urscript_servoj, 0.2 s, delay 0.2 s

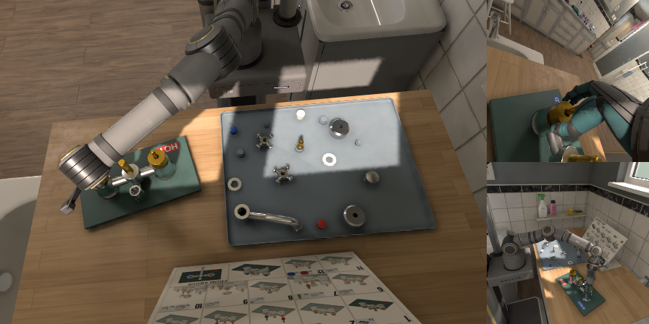R joints 6 68 -63 54 19 79 87, 452 -371 934, 1 1 -100, -69 -73 -1, 41, tips 13 11 104, 21 65 105, 6 65 106. Torso joints 538. Base. Camera 747 -16 1600, -42 0 -91, 7 100 -3
servoj([0.1046, 1.1840, -1.0918, 0.9481, 0.3340, 1.3724, 1.5184])
rq_move(124)
set_thumb([0.013, 0.011, 0.104])
set_index([0.021, 0.065, 0.105])
set_middle([0.006, 0.065, 0.106])
set_torso([0.538])
set_base([0.000, 0.000, 0.0000])

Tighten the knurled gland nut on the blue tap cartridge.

servoj([0.0131, 0.7565, -0.8763, 1.5749, 0.2393, 0.5413, 0.6165])
rq_move(111)
set_thumb([0.013, 0.010, 0.104])
set_index([0.021, 0.068, 0.105])
set_middle([0.006, 0.068, 0.105])
set_base([0.000, 0.000, -0.0003])
